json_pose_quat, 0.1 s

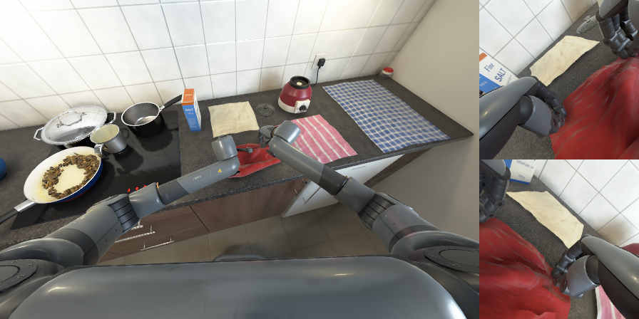R 635 -135 915, 8 3 -100, 95 29 8, 0, tips 16 45 120, 24 53 123, 6 53 123, -13 52 121. L 587 33 915, 8 1 -100, -99 -11 -8, 0, tips 17 -46 121, 24 -55 123, 6 -53 123, -13 -53 121. Base. Head -2 55. Camera 121 -2 1520, 57 -2 -82, -3 -100 0
{"right": {"position": [0.635, -0.135, 0.915], "rotation": [0.024, 0.593, 0.804, 0.034], "gripper": 0.000, "thumb": [0.016, 0.045, 0.120], "index": [0.024, 0.053, 0.123], "middle": [0.006, 0.053, 0.123], "ring": [-0.013, 0.052, 0.121]}, "left": {"position": [0.587, 0.033, 0.915], "rotation": [0.029, -0.744, 0.667, -0.027], "gripper": 0.000, "thumb": [0.017, -0.046, 0.121], "index": [0.024, -0.055, 0.123], "middle": [0.006, -0.053, 0.123], "ring": [-0.013, -0.053, 0.121]}, "base": [0.000, 0.000, 0.000], "head": [-0.033, 0.961]}

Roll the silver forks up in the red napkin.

{"right": {"position": [0.635, -0.135, 0.913], "rotation": [0.024, 0.593, 0.804, 0.033], "thumb": [0.018, 0.055, 0.116], "index": [0.023, 0.046, 0.120], "middle": [0.006, 0.051, 0.122]}, "left": {"position": [0.588, 0.033, 0.913], "rotation": [0.028, -0.744, 0.667, -0.027], "thumb": [0.017, -0.040, 0.124], "index": [0.024, -0.055, 0.124], "middle": [0.006, -0.053, 0.124], "ring": [-0.013, -0.049, 0.121]}}
